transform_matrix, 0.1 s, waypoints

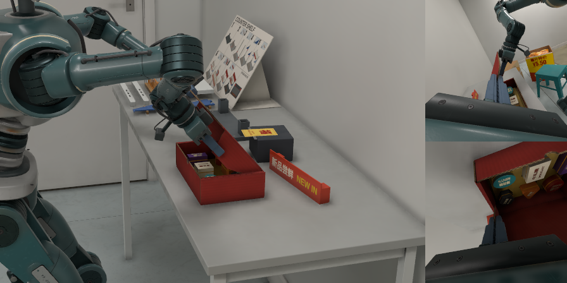R 471 -119 924, 65 0 -76, 4 100 4, 2. L 459 111 1011, 1 -100 0, -79 0 -62, 2. Base. Camera -7 -1733 1594, 26 90 -36, 96 -27 1
right matrix: -0.756 0.041 0.653 0.471 0.057 0.998 0.003 -0.119 -0.652 0.040 -0.758 0.924; gripper: 0.002
left matrix: -0.617 -0.787 0.008 0.459 -0.006 -0.005 -1.000 0.111 0.787 -0.617 -0.002 1.011; gripper: 0.002
base: 0.000 0.000 0.000

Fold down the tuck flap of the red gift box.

right matrix: -0.757 0.048 0.652 0.471 0.059 0.998 -0.005 -0.119 -0.651 0.035 -0.758 0.923; gripper: 0.016
left matrix: -0.609 -0.793 0.000 0.460 -0.001 0.001 -1.000 0.112 0.793 -0.609 -0.002 1.010; gripper: 0.000
